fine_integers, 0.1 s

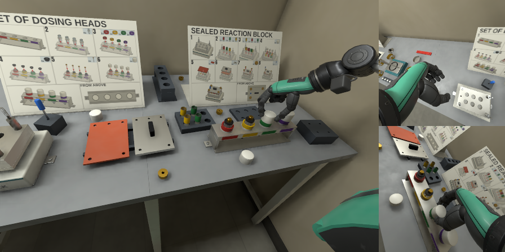R 423 -467 104, 1 0 -100, 89 45 1, 28, tips 16 25 124, 26 67 125, 7 68 125, -10 43 56, -22 42 51. L 615 381 337, -5 -36 -93, -84 -48 23, 44, tips 15 -17 124, 21 -76 125, 4 -76 125, -12 -76 122, -28 -78 110. Base. Head -26 30. Camera 182 -39 390, 64 -38 -67, -43 -90 10
42286,-46708,10397,16393,26740,112,2792,1581,2485,12418,2556,6749,12505,663,6805,12549,-1041,4312,5589,-2160,4186,5064,61493,38071,33685,24370,-13540,1895,4371,1497,-1733,12444,2115,-7611,12517,372,-7596,12524,-1245,-7631,12157,-2762,-7835,10959,0,0,0,-4524,5250

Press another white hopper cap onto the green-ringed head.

42289,-46713,10167,16400,26734,122,2890,1580,2365,12421,2560,6844,12500,739,6908,12549,-979,4255,5569,-2109,4189,5053,61545,38050,33654,24371,-13538,1884,4363,1486,-1653,12462,2112,-7615,12514,369,-7601,12520,-1243,-7648,12160,-2756,-7853,10957,1,-5,-2,-4519,5249
